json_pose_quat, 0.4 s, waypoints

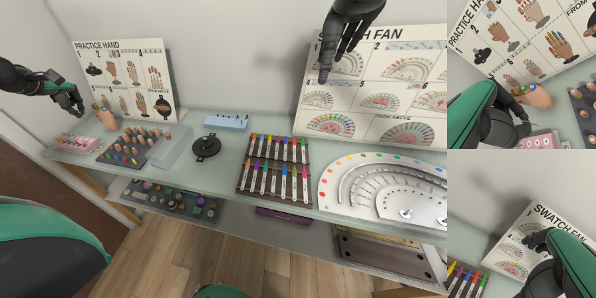R 601 4 257, 0 0 -100, 100 0 0, 96, tips 15 -12 123, 21 106 124, 4 106 125, -13 107 122, -28 104 102. L 404 687 146, 1 19 -98, -90 -42 -9, 0, tips 15 -38 124, 16 -55 126, 7 -43 70, -10 -40 62, -21 -39 56. Camera 181 37 405, 61 35 -71, 40 -91 -10
{"right": {"position": [0.601, 0.004, 0.257], "rotation": [0.000, -0.707, -0.707, 0.000], "gripper": 0.096, "thumb": [0.015, -0.012, 0.123], "index": [0.021, 0.106, 0.124], "middle": [0.004, 0.106, 0.125], "ring": [-0.013, 0.107, 0.122], "little": [-0.028, 0.104, 0.102]}, "left": {"position": [0.404, 0.687, 0.146], "rotation": [0.082, -0.841, 0.532, 0.048], "gripper": 0.000, "thumb": [0.015, -0.038, 0.124], "index": [0.016, -0.055, 0.126], "middle": [0.007, -0.043, 0.070], "ring": [-0.010, -0.040, 0.062], "little": [-0.021, -0.039, 0.056]}}

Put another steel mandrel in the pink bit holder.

{"right": {"position": [0.602, 0.004, 0.257], "rotation": [0.000, -0.708, -0.707, 0.000]}, "left": {"position": [0.381, 0.773, 0.110], "rotation": [0.078, -0.887, 0.450, 0.060], "thumb": [0.015, -0.042, 0.123], "index": [0.016, -0.051, 0.124], "ring": [-0.010, -0.041, 0.062]}}
